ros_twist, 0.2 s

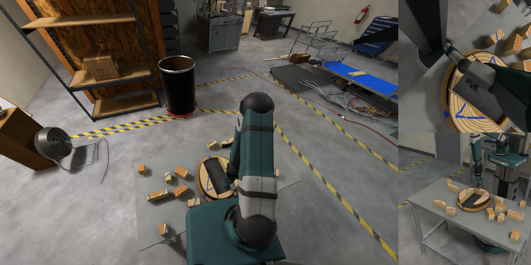R 299 -90 110, 12 -59 -80, -15 78 -60, 0, tips 107 60 60, 22 52 77, 5 52 79. Base. Camera 17 163 976, 65 -8 -76, -12 -99 0

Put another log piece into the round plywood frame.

twist: {linear: {x: 0.008, y: -0.016, z: 0.000}, angular: {x: 0.00, y: 0.00, z: 0.00}}
gripper: {position: 0.000}
thumb: {thumb_x: -0.006, thumb_y: 0.007, thumb_z: -0.002}
index: {index_x: 0.000, index_y: 0.000, index_z: 0.000}
middle: {middle_x: 0.000, middle_y: 0.000, middle_z: 0.000}
cmd_vel: {linear: {x: 0.000, y: 0.000}, angular: {z: 0.00}}
